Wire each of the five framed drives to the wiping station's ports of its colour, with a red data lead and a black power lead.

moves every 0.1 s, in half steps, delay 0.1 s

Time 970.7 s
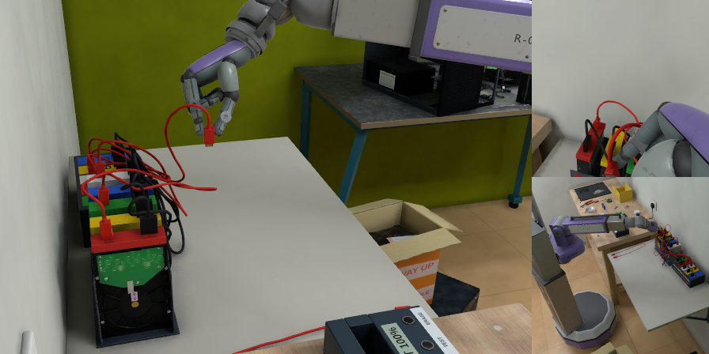C526 R482586456509585448402497478000t515540622i516564622m507533570r492529564l483531557e530547485

R419500427489486510500
R409516432
R402530442496498502500
R408554455
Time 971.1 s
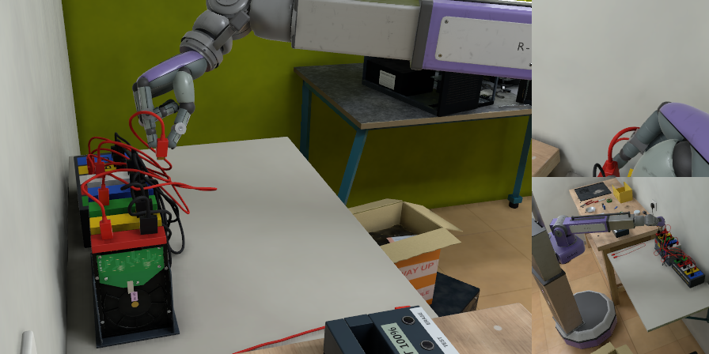C526 R468586444508583444405489469000t515540622i516564622m507533570r492529564l483531557e514550479

R423576468
R445584486500502500500
R463578506
R473556522
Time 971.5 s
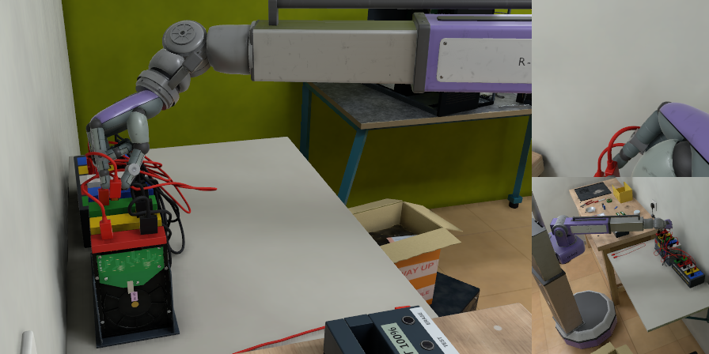C526 R452600437509582444406489469000t515540622i516564622m507533570r492529564l483531557e498561474

R475532527
R483516521t501513495i502488498
Rt500515494i502487497
Rt500516493i502484496
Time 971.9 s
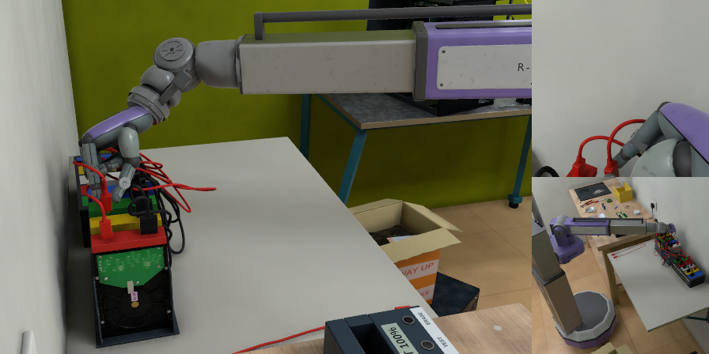C526 R448606441508582444405488470000t517540622i516565623m507533570r492528563l484531556e494568477

Rt500518492i502481495
hold
R500506500499500503500
R502510499500498509500
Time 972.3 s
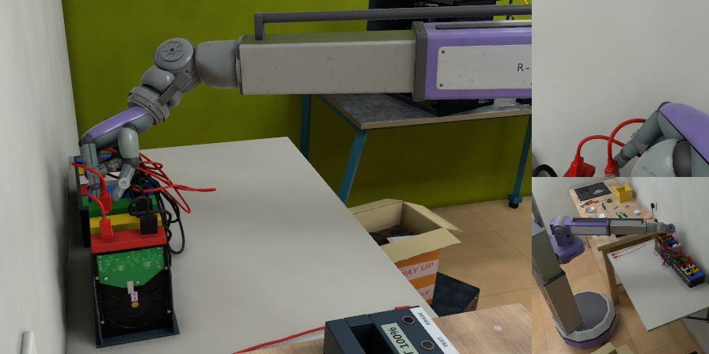C526 R448606442507583444405488470000t517540622i515565623m507533570r492528563l483531556e494568477

R502514499501498515500
R502516499501498517500
R502518499500500513500
R502516499
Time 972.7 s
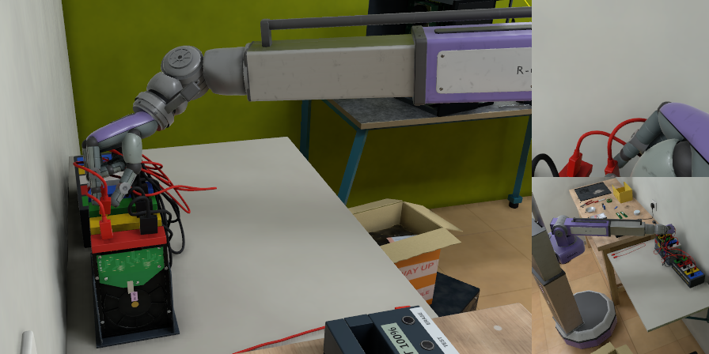C526 R448608442499584446407479469000t517541622i515565623m507533570r492528564l483531556e497570477

R502514499
R500512500
R500512500505500502500
R500510500518504505500
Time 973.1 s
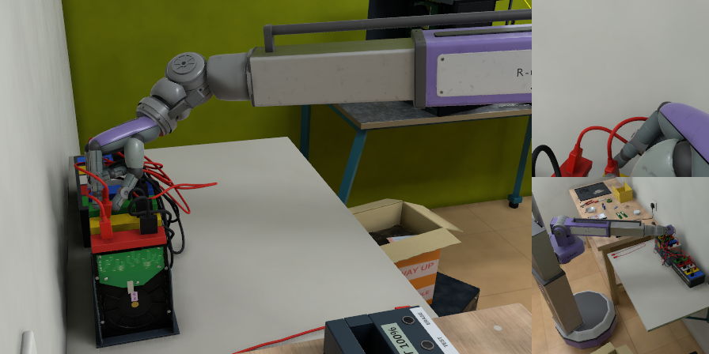C526 R448609442497584446408477469000t517541622i515565623m507533570r492528564l483531556e498572477

R500510500528506509500
R500510500534508511500
R500510500527506510500
hold
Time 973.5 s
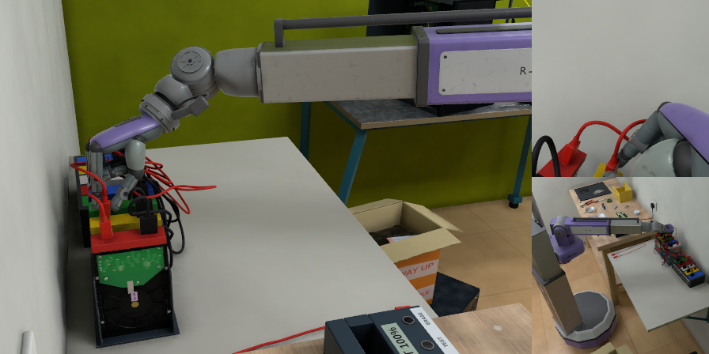C526 R447610443489592463408477469000t519542621i515566623m507533570r492529564l483531556e501569471

hold
R500510500502500499500
hold
hold
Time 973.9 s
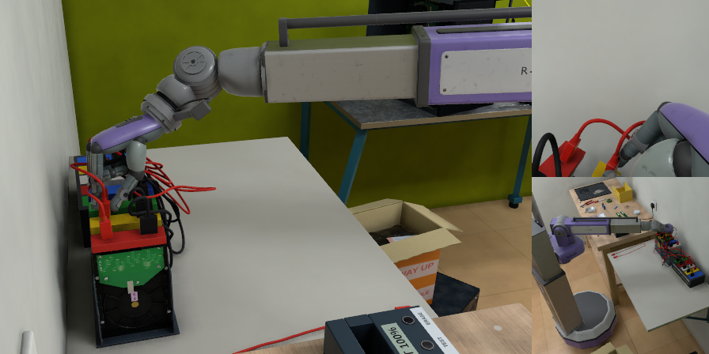C526 R447610442488593466408477469000t519542621i515566623m507533570r492529564l483531556e502568469

hold
R499504503t498517492i503479494
R501498502500498500500t499517492
R503496501496494506500
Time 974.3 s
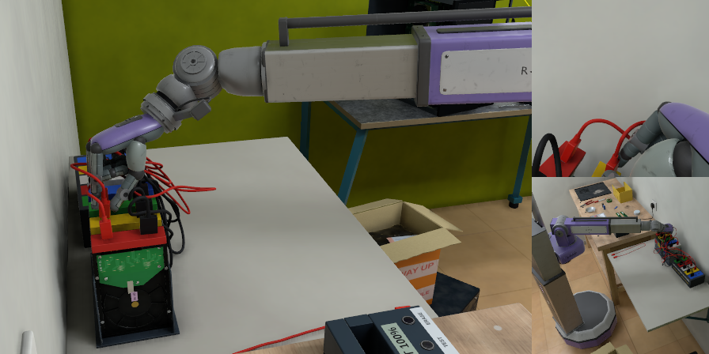C526 R447610442488593467408477469000t519542621i515566623m507533570r492529564l483531556e502568469

R504496500493486514500
R504496500492482517500
R506498499492482517500
R504500500494488511500
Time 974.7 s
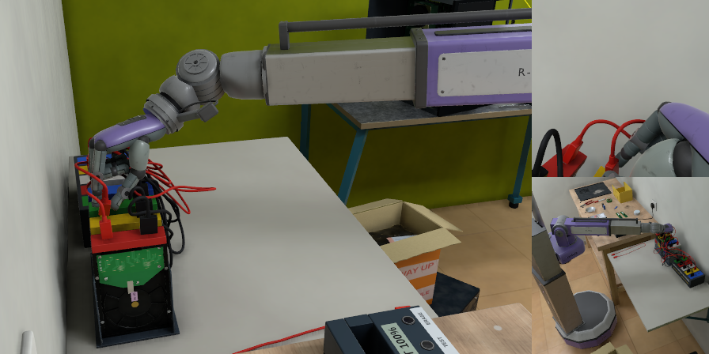C526 R448609442483591462413468461000t518542621i515566623m507533570r492529564l483531556e503570472

hold
Rt499515494i503482496
Rt498513494i502484496
Rt498507497i502490498
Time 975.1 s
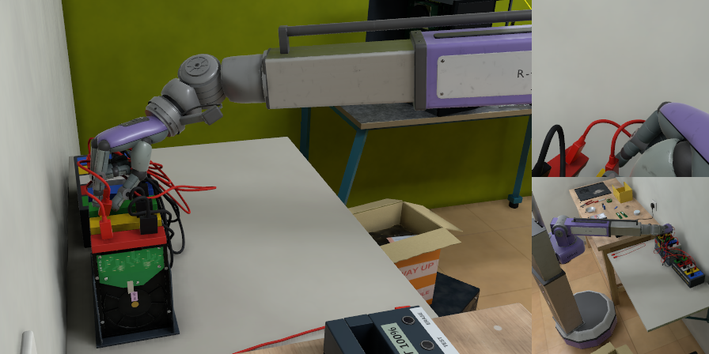C526 R448609442481590460416464459000t518542621i515566623m507533570r492529564l483531556e503572474

hold
Rt499509496i502488498
Rt499512495i502485497
R500500500496500497500t499514494i502483496
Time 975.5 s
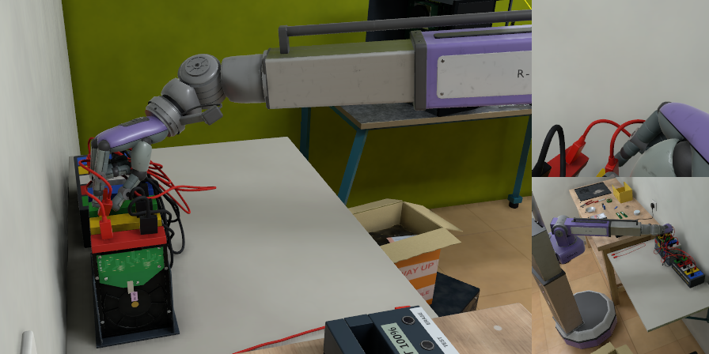C526 R448609442482590460416464459000t517542621i516567623m507533570r492529564l483531556e503572474

R500500500489500490500t500516493i502481495
R498500501481502483500t500517492i503480495
R498500501477504480500t501518491i504479494
R498500501480504481500
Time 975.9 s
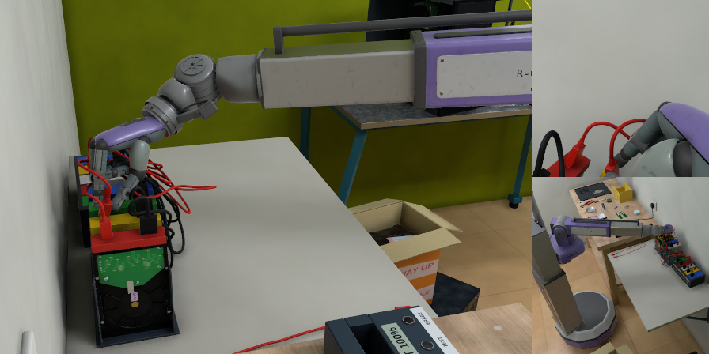C526 R448609442488587452413468463000t517541622i515566623m507533570r492529564l483531556e502572475

R500500500488502488500i503479494
hold
R502502499
hold
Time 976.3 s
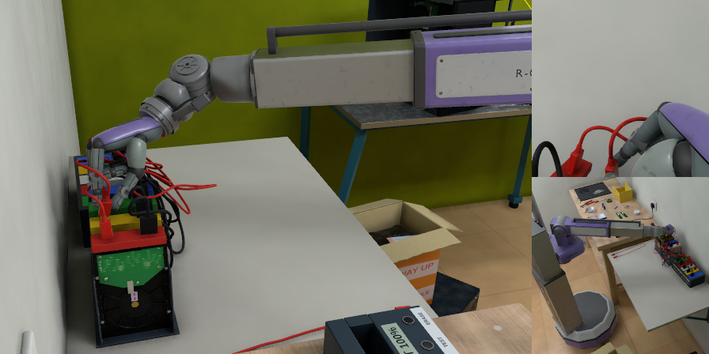C526 R448609442493584446410471467000t517541621i517566623m507533570r492529564l483531556e499573477

hold
R504502498t501520491i502478494
R505502497
R505504497
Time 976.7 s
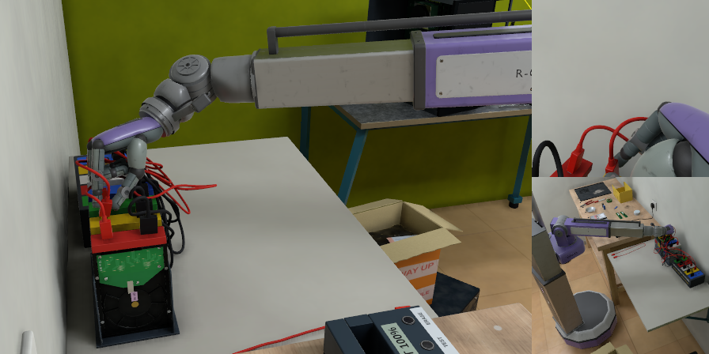C526 R448609442493584447410471467000t516542621i515566623m507533570r492529564l483531556e499573477

R504506498i504477494
R502508499
R502508499
R502510499
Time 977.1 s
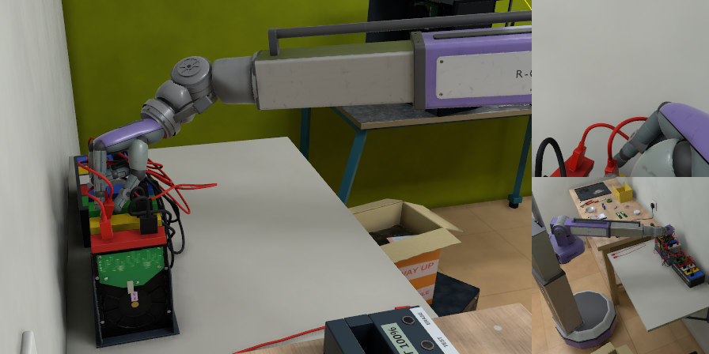C526 R448609442493584447410471466000t516541622i516565623m507533570r492529564l483531556e500574477

R502510499
hold
hold
R497506499503500492500
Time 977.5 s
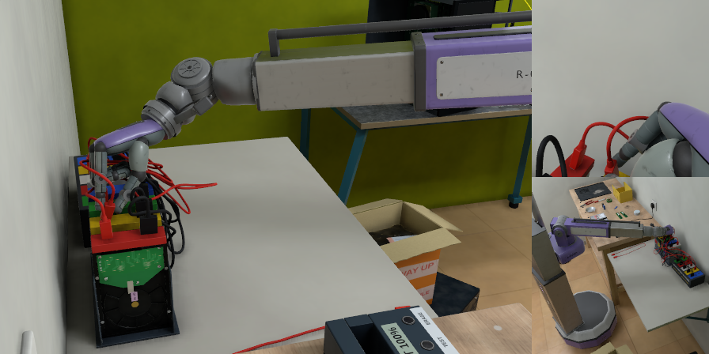C526 R449610442493584447410471466000t516541622i517565623m507533570r492529564l483531556e500574477

R496506500508502483500
R495504498514504478500
R495504498517506479500
R495504498519504484500
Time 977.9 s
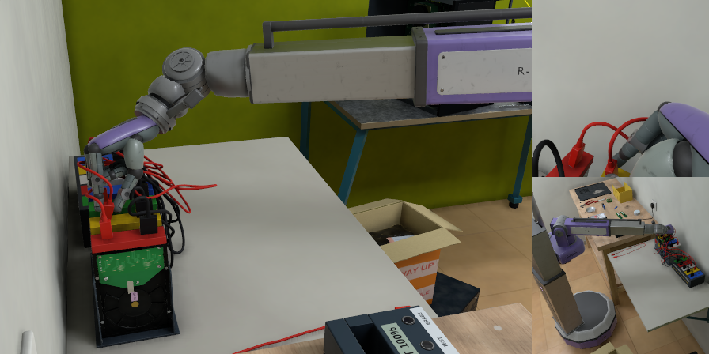C526 R448610442501588453407483467000t516541622i517565623m507533570r492528564l483531556e497571475

R496504502520500491500
R497506504518498496500
R497506504514498498500
hold
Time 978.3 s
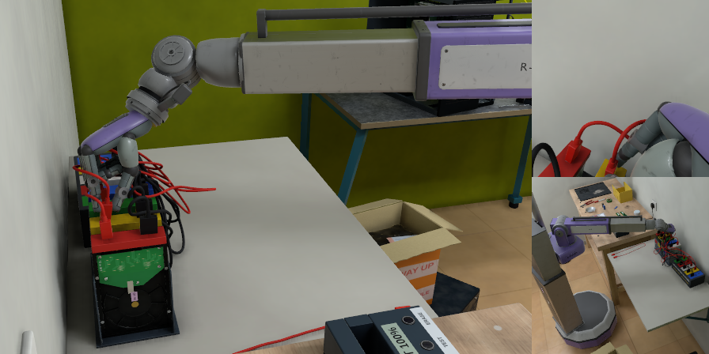C526 R447610442505592462406492467000t516541622i517565623m507533570r492529564l483531556e494566471

R499506503504498500500
hold
hold
R501506502502504495500
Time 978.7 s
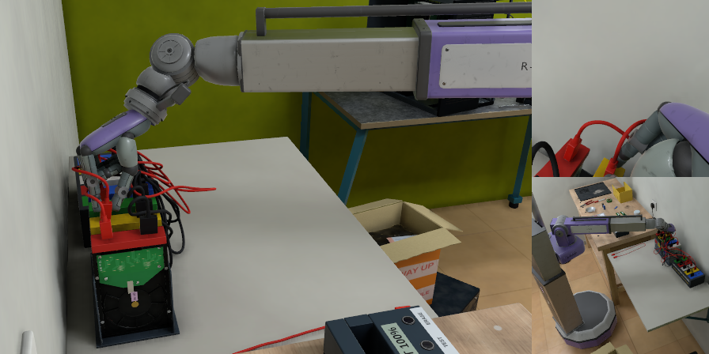C526 R447610442505594465406493465000t516540622i517564623m507533570r492529564l483531556e494565470

R500506500504508489500t502522489i502478493
R500506500504510489500
R500506500504510489500
hold
